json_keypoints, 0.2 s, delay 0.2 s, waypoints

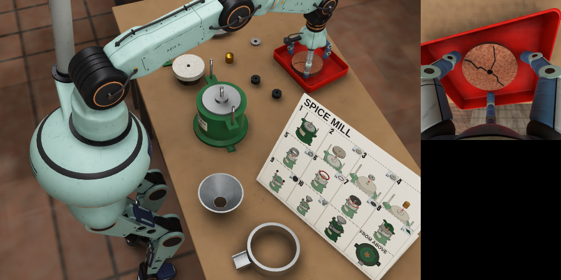R 656 136 29, 0 0 -100, 50 86 0, 115, tips 0 -66 147, 57 33 147, -57 32 147. Base. Camera -63 -894 1275, 20 54 -82, 94 -34 0
{"arm": {"points": [656.3, 135.6, 149.4, 622.2, 77.4, 29.4, 690.3, 194.0, 29.4], "thumb": [0.0, -65.7, 146.8], "index": [56.8, 32.7, 147.0], "middle": [-56.8, 32.4, 147.0]}, "base": [0.0, 0.0, 0.000]}

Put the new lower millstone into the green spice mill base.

{"arm": {"points": [632.7, 141.1, 196.5, 597.3, 80.5, 76.5, 668.1, 201.8, 76.5], "thumb": [0.0, -68.7, 146.7], "index": [59.5, 34.9, 146.9], "middle": [-59.4, 34.1, 146.9]}, "base": [-0.6, 0.1, 0.000]}
